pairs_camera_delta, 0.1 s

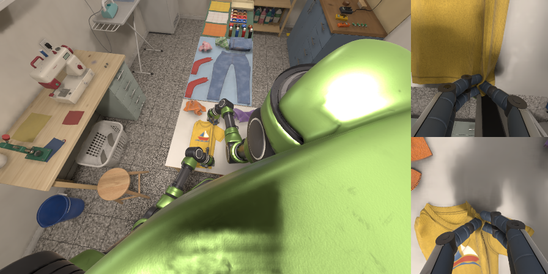R 58 -112 1062, 0 41 91, 99 14 -6, 0, tips 0 -4 145, 12 9 147, -12 10 146. L 10 189 928, 0 40 92, 99 14 -6, 0, tips 0 8 145, 12 -4 146, -12 -4 146. Base. Head -34 66. Camera 1788, 0 -41 -91

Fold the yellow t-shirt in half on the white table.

R: position x=-8 y=-11 z=-19 rotation rx=-0.3 ry=+0.1 rz=+0.2 thumb thumb_x=+0 thumb_y=+27 thumb_z=-18 index index_x=+0 index_y=-23 index_z=-12 middle middle_x=+0 middle_y=-20 middle_z=-10 | L: position x=-8 y=-11 z=-19 rotation rx=-0.1 ry=+0.0 rz=+0.0 thumb thumb_x=+0 thumb_y=-26 thumb_z=-16 index index_x=+0 index_y=+20 index_z=-12 middle middle_x=+0 middle_y=+20 middle_z=-11 | base forward=+0 left=+0 turn_left=+0.0
